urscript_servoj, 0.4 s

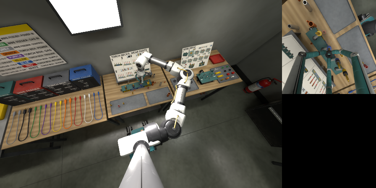R joints 97 44 -97 87 -86 88 107, 565 -185 192, 0 0 -100, -44 90 0, 22, tips 0 -17 199, 15 8 199, -15 9 200. Torso joints 400. Base. Camera 47 -26 1082, 38 -12 -92, -30 -95 0
servoj([1.6976, 0.7656, -1.6948, 1.5165, -1.4953, 1.5307, 1.8608])
rq_move(223)
set_thumb([0.000, -0.017, 0.199])
set_index([0.015, 0.008, 0.199])
set_middle([-0.015, 0.009, 0.200])
set_torso([0.400])
set_base([0.000, 0.000, 0.0000])

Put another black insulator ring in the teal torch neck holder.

servoj([1.6774, 0.7563, -1.7051, 1.5178, -1.5188, 1.5117, 1.8718])
rq_move(245)
set_thumb([0.000, -0.009, 0.197])
set_index([0.007, 0.004, 0.196])
set_middle([-0.005, 0.001, 0.196])
